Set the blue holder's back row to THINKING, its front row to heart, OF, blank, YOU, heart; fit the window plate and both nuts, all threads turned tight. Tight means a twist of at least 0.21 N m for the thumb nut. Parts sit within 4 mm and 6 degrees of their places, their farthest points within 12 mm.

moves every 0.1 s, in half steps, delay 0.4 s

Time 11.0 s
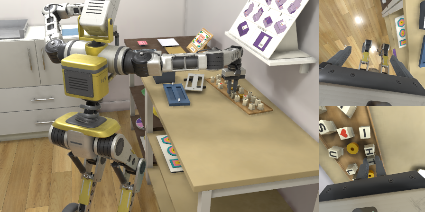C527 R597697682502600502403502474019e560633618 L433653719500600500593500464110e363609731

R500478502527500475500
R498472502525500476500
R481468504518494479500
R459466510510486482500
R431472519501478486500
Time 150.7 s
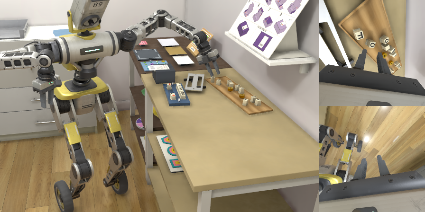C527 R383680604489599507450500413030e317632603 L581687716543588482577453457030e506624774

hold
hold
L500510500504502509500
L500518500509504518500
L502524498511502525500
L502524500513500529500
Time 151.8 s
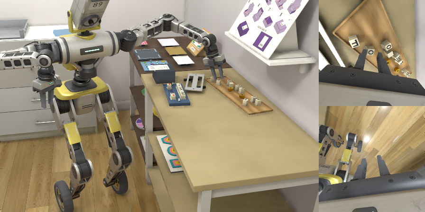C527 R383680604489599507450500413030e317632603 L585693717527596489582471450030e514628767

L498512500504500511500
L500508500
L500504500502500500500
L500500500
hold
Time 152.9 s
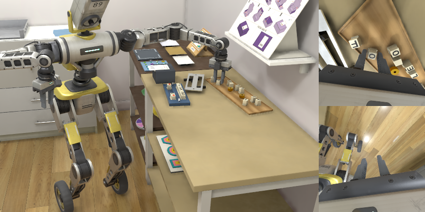C527 R383680604489599507450500413030e317632603 L585698717500600500585500448030e524637756

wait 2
L500494500497500495500
L500488500496500491500
L500488502493500484500
L502490500490500478500
L502488500489500473500
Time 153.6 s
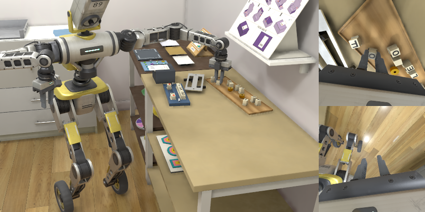C527 R383680604489599507450500413030e317632603 L585698717500600500585500448019e524637756

L500484500487500471500e461474543
L500480500486500469500
L498474500486500469500
L487468495487496473500
L469466490487492481500
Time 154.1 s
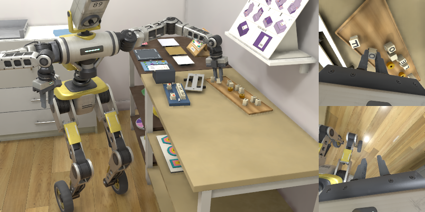C527 R383680604489599507450500413030e317632603 L585695717520598492583479449019e518631763

L441472480487486491500
L416480471487480502500
L405484467489478506500
L405488467490476510500e477492512
L409494467494476517500
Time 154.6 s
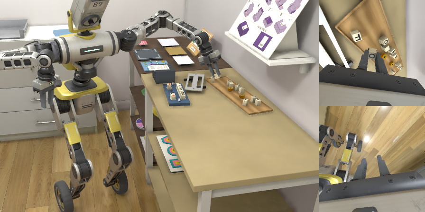C527 R383680604489599507450500413030e317632603 L580687716543589482577454457019e507624774

L413496468499478524500
L422498472504480529500
L429500476506482532500
L435502477508482532500
L435502477508482530500
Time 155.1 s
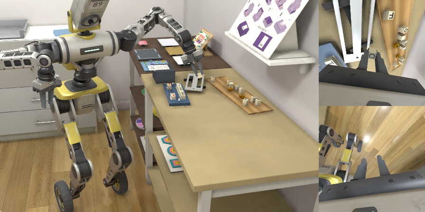C527 R383680604489599507450500413030e317632603 L553683706537592485590461480019e500620777

L433504476509482528500
L427506475509480528500
L428510473506480522500
L436514475504482513500
L449514482503486507500
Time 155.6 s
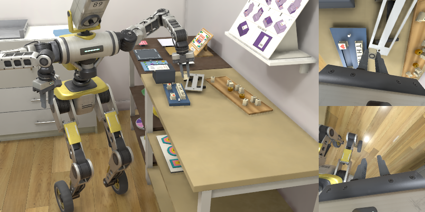C527 R383680604489599507450500413030e317632603 L536683700514599494599486494019e507621772

L464512489502490502500
L477512491500494500500
L489510496500496500500
hold
L500500500
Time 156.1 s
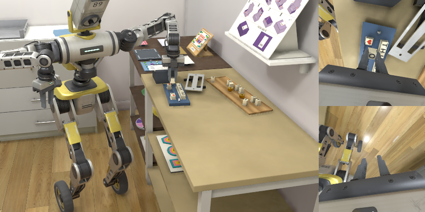C527 R383680604489599507450500413030e317632603 L519686694500600500600500509019e515626766

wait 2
L500516500
L500530500
L500532500
L500526502e502508500
L500522502
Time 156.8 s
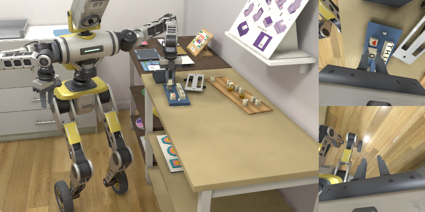C527 R383680604489599507450500413030e317632603 L517688693500600500599500512019e516627765

L500516502
L500512502
L500508502
hold
hold
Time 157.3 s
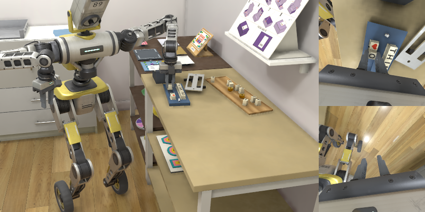C527 R383680604489599507450500413030e317632603 L517695693500600500599500512019e517628764

hold
L500500500500500500511
hold
hold
hold
hold
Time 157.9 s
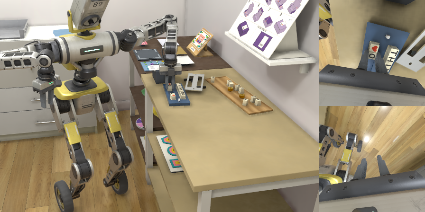C527 R383680604489599507450500413030e317632603 L517697694500600500599500512019e517628764

hold
L500484500
L506466501
L527464507496498499500
L554470515494498499500
L575478521494498499500
L589486524492498500500
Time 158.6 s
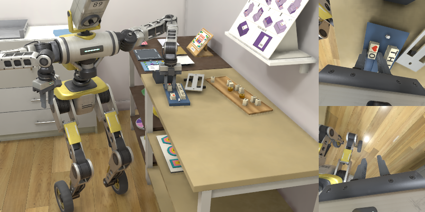C527 R383680604489599507450500413030e317632603 L517696694500600500599500512030e517628765

L595492527490498500500
L596494529490498498500
L596496529493498496500
L596498528493498496500
L595502527492498498500
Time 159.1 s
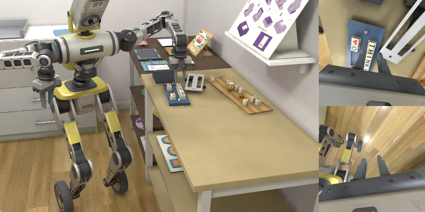C527 R383680604489599507450500413030e317632603 L533689698500600495599500513030e512624769

L594504529490498498500e519524487
L594504529490498498500
L595504527492496498500
L597506526493496496500
L596508521493498496500
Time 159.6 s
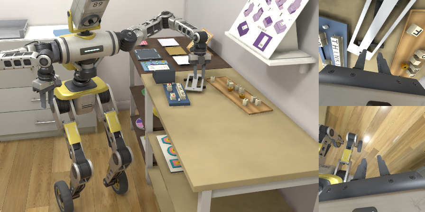C527 R383680604489599507450500413030e317632603 L562688707502599486599501515030e513626768

L586508517493498496500
L573506511495498497500
L556506507496498497500
L538506504
L524506501498500500500
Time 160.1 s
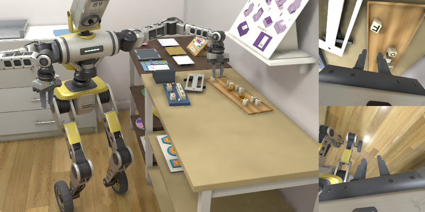C527 R383680604489599507450500413030e317632603 L585689713503598478598501518030e521633761

L515504499
L506504501
hold
L500500500
hold
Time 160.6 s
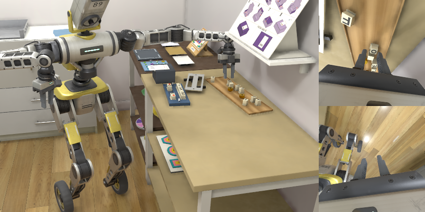C527 R383680604489599507450500413030e317632603 L599691715504597474598500519030e527640751

L500502500
L502514500
L502528500500502500500
L502530500
L500524500
L500514500
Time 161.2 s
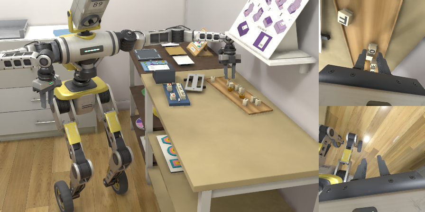C527 R383680604489599507450500413030e317632603 L599691715505597474598500519030e528641750

hold
hold
hold
L500500500500500500480
hold
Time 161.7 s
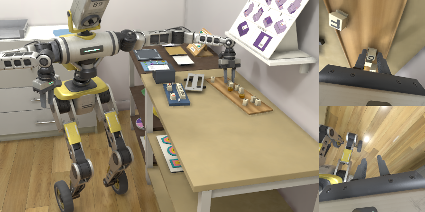C527 R383680604489599507450500413030e317632603 L600698716504597474598500518030e528642749

hold
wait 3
L500482500
L496462499
L476454495
L451458488500502500500
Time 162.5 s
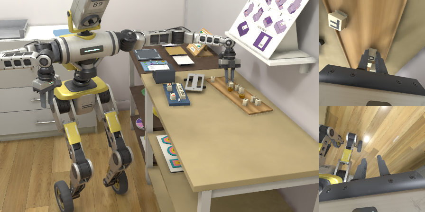C527 R383680604489599507450500413030e317632603 L600698716504597474598500518019e528642749

L425472479
L406484469500502500500e455452560
L398490459e457462551
L399488453500502502500
L404488450
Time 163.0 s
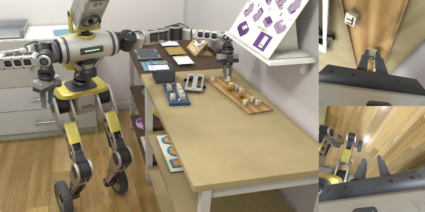C527 R383680604489599507450500413030e317632603 L595689714505597474599500517019e525637755

L407490447500502502500
L407490445
L407492443498504500500
L407494443
L407496445500502502500e507508495
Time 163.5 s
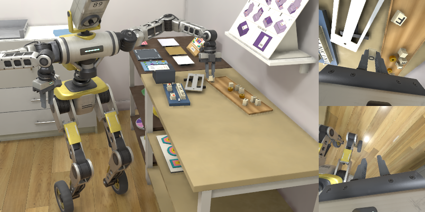C527 R383680604489599507450500413030e317632603 L568686703504597475599500516019e514627767

L407502445500502502500e517518487
L409504447
L419508455500502500500
L432510464
L448512473
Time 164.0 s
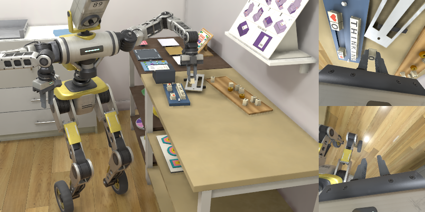C527 R383680604489599507450500413030e317632603 L543684688504597475599500514019e513625768

L463512480
L478510487500502502500
L489508494
L495506497
L498502500
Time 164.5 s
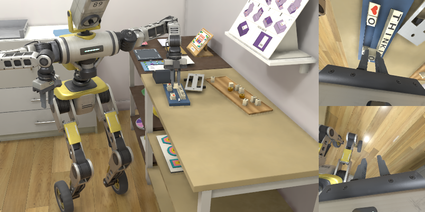C527 R383680604489599507450500413030e317632603 L522686676504597475599499512019e520631762

hold
hold
L502516500
L502530498
L500532498
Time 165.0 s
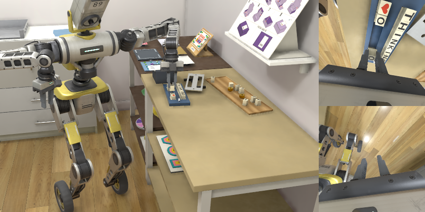C527 R383680604489599507450500413030e317632603 L519688675503597475599500512019e520632761

L498526498
L500520498
L500516498
L500512498
L500510498
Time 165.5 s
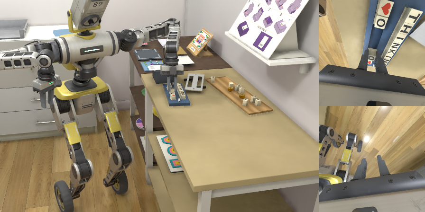C527 R383680604489599507450500413030e317632603 L520693675503597475599500512019e521632760

hold
hold
hold
L500500500500500500511
hold
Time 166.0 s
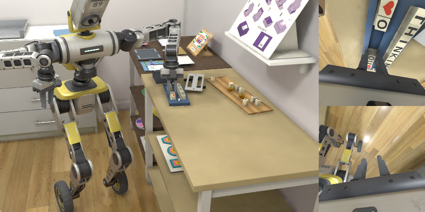C527 R383680604489599507450500413030e317632603 L520697674503597474599500512019e522633759

hold
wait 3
L500482500
L504464499500498500500
L528460493498492500500
L558466485496484499500
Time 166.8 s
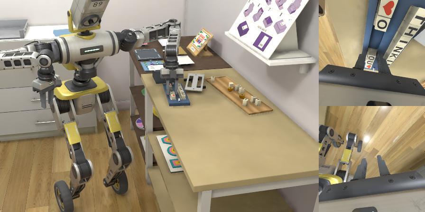C527 R383680604489599507450500413030e317632603 L520697674503597474599500512030e522633759

L584476478492478498500
L599486475492474498500
L605492474493472496500
L607496475493470496500
L607502477493470496500
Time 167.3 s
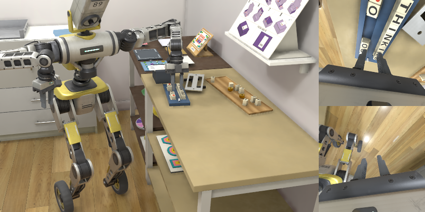C527 R383680604489599507450500413030e317632603 L528689672505596473598500520030e522633759

L607506477493472495500
L609510477493472495500
L609512477491470494500
L607514477493470493500
L607514477493472493500
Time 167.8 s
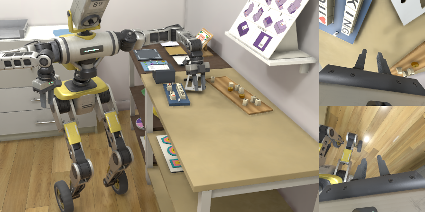C527 R383680604489599507450500413030e317632603 L557687665515594469589501545030e526639752

L607512475493472493500
L607508477493472493500
L595502476495478493500
L580498479497484493500
L558496483
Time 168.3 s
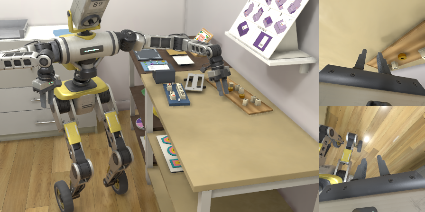C527 R383680604489599507450500413030e317632603 L586691659528591468574501567030e532649739

L542494486
L526494491500498498500
L515496495
L509498498
hold
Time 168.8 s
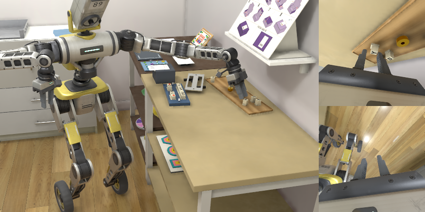C527 R383680604489599507450500413030e317632603 L607691654535589470563500577030e534653719

hold
hold
L502516500
L502530500
L502532500
L500524500
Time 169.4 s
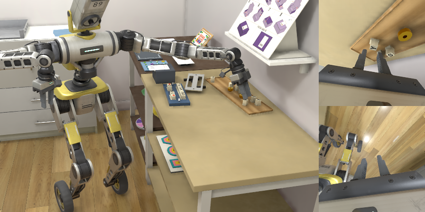C527 R383680604489599507450500413030e317632603 L610691653536589471563500578030e534652713

L500512500
hold
hold
L500500500500500500480
hold
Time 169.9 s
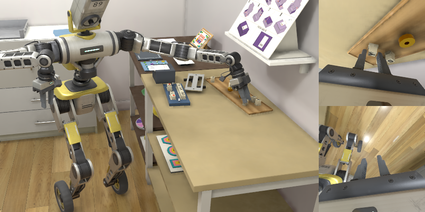C527 R383680604489599507450500413030e317632603 L611697653536589471563500578030e534654713

hold
hold
hold
hold
L498482500
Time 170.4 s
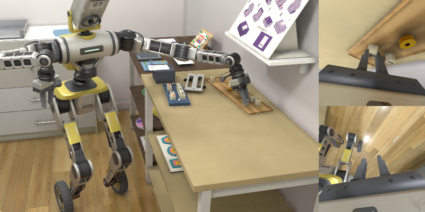C527 R383680604489599507450500413030e317632603 L611697653536588471563500578019e534654713

L493466496
L471462484
L449470469500504500500
L440482465500516500500
L441490470500530500500
L449494478500536500500
L460494484500538502500
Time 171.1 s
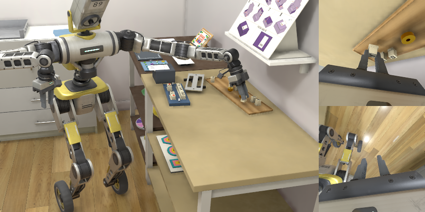C527 R383680604489599507450500413030e317632603 L606691651537588471563500578019e534653715

L464494487500538502500
L464494489500538500500
L465496491500538500500
L467496491500538502500
L467496493502538502500
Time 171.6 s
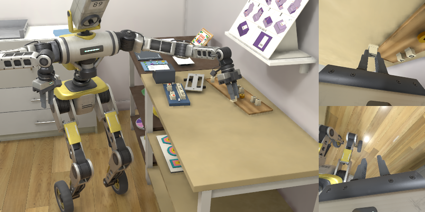C527 R383680604489599507450500413030e317632603 L593688644526588462583500556019e534653720

L464496495502538500500
L464496495500538500500
L465496499500538500500
L467496502502538500500
L467496502502538500500
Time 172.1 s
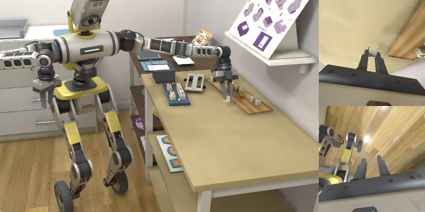C527 R383680604489599507450500413030e317632603 L583687642511589455597500523019e534653722

L467496502502538500500
L469496504502538500500
L468496506502538500500
L468498508500536500500
L470498508500536500500
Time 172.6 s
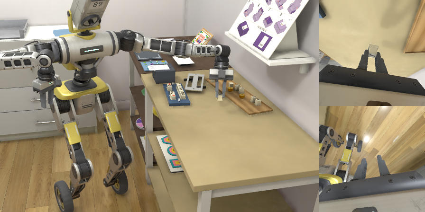C527 R383680604489599507450500413030e317632603 L574686641495589455599500487019e534653722

L471498511502538500500
L469496512502538500500
L469496512500538500500
L471498514500538500500
L471500514502538500500
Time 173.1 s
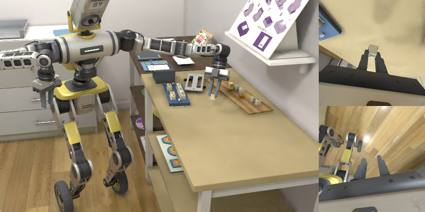C527 R383680604489599507450500413030e317632603 L565685643480590461588500453019e534653721

L471498514502538500500
L472498517500538500500
L472498519500538500500
L474498519500536500500
L474498519500536500500
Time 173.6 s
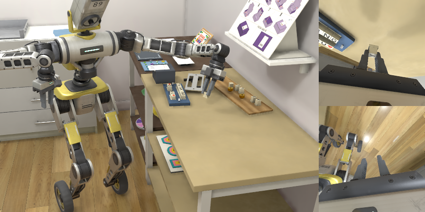C527 R383680604489599507450500413030e317632603 L557684647467590471566500425019e534653720

L473500521500538500500
L473500521500538502500e504486503
L475500522502538502500e503478507
L475498522500538500500e503482507
L475498524500538500500e501490506
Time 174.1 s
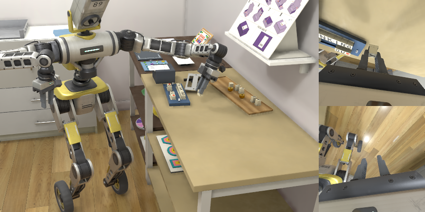C527 R383680604489599507450500413030e317632603 L549684652460590484536499407019e534653719

L475498524500536502500e500488508
L477500524500536502500e503482507
L477500524502538500500e501486506
L477500524502538500500e502486502
L477500524500538502500e500484508
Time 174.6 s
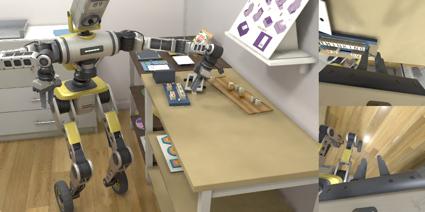C527 R383680604489599507450500413030e317632603 L542683658456590500500500400019e535649721

L479502524500538502500e500486508
L479502524500536500500e501490504
L479500524502536500500e501488504
L479500524502538502500e499492504
L479502522500538502500e501490506
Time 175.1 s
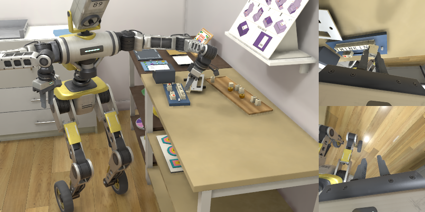C527 R383680604489599507450500413030e317632603 L535684665458589517461500408019e535644724

L479504522502538502500e500486508
L479502522502536500500e501486506
L479500522500538500500e501488506
L479502522500538500500e501490506
Re502498500 L480504520502536500500e499490504
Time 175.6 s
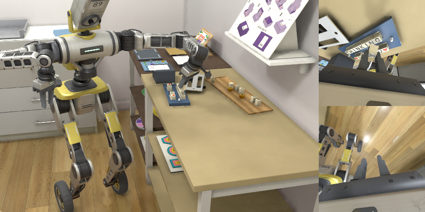C527 R383680604489599507451500413030e317632603 L530684671465589530434500425019e535642725

L480504518502536502500e499490504
L480504518500538502500e499492506
L480504518500538500500e499494504
L483506515500532500500e499496504
L485506511502526500500
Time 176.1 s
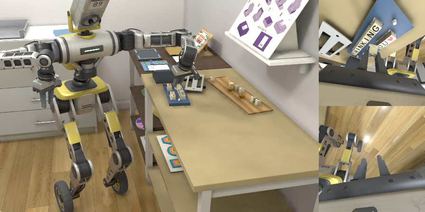C527 R383680604489599507450500413030e317631603 L524685677478588541412500452019e535639727

L488504508502520500500
L491504506500516500500
L495502503500510500500
L498502502500506500500
hold
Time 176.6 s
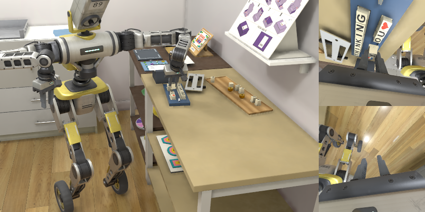C527 R383680604489599507450500413030e317632603 L520686681491588546402500481019e535637727

hold
hold
L500516500
L500530500
L500532500
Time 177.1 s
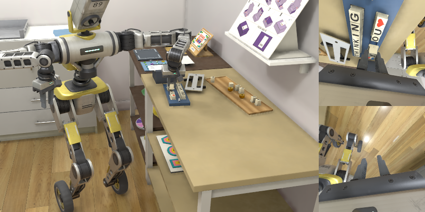C527 R383680604489599507450500413030e317632603 L519687682494588547401500488019e535638727

L498526498
L501522496
L501518496
L500512498
L500508498
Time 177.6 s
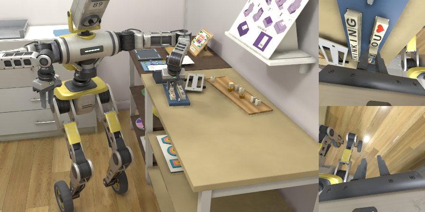C527 R383680604489599507450500413030e317632603 L519693682494588547401500488019e535639727

hold
hold
hold
L500500500500500500511
hold
